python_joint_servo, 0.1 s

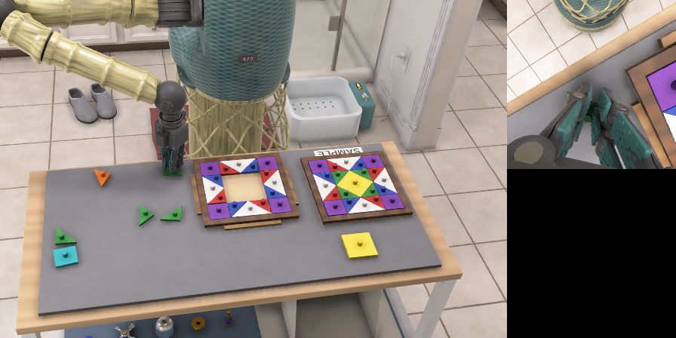R joints 124 63 43 143 87 69 120, 455 -253 879, 0 1 -100, 72 69 0, 12. Torso joints 615. Base. Camera 1800 -341 2124, -71 17 -68, 18 98 6
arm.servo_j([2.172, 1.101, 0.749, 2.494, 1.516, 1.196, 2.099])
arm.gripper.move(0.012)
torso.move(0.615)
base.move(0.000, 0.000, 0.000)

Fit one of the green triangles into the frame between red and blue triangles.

arm.servo_j([2.204, 1.105, 0.761, 2.496, 1.557, 1.215, 2.086])
arm.gripper.move(0.000)
